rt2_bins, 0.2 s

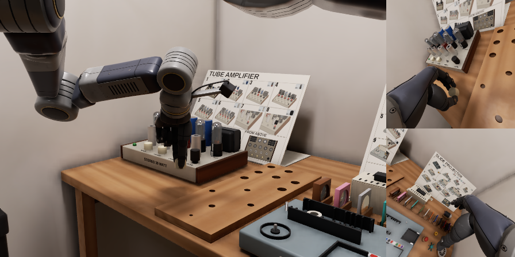R 482 -313 331, 0 0 -100, 100 0 0, 96, tips 15 -12 123, 21 106 124, 4 106 125, -13 107 122, -28 104 102. L 402 205 97, 0 0 -100, -63 -78 0, 19, tips 15 -28 124, 24 -61 126, 6 -62 125, -10 -41 57, -22 -41 52. Base. Camera -147 -355 342, 71 67 -22, 69 -73 0

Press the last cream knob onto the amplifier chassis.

0 128 128 128 128 128 128 0 128 128 128 128 128 128 128 128 128 128 128 128 128 128 128 144 146 128 129 127 156 245 128 128 128 128 128 128 128 128 128 128 127 127 127 127 127 128 128 128
